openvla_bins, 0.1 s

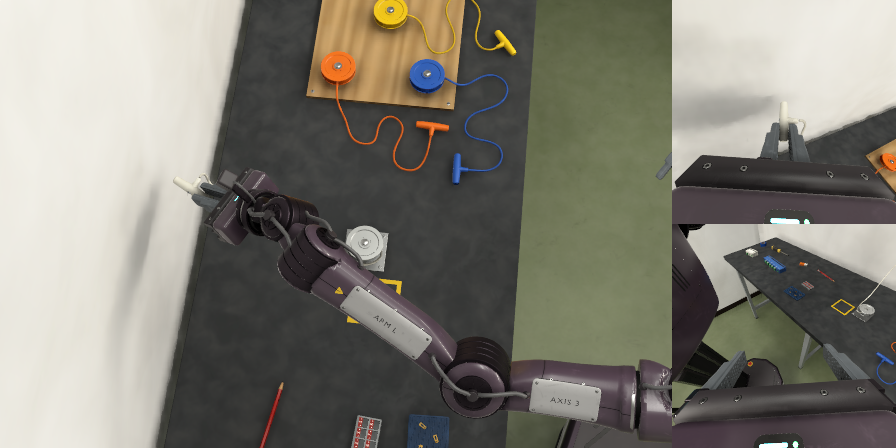R 570 -46 1673, -51 77 37, -73 -62 29, 110. L -207 -46 1657, -68 -20 71, 55 -77 31, 12. Camera 1854, -5 -40 -91

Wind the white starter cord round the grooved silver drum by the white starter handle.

128 128 128 128 128 128 255 131 112 138 130 125 132 0
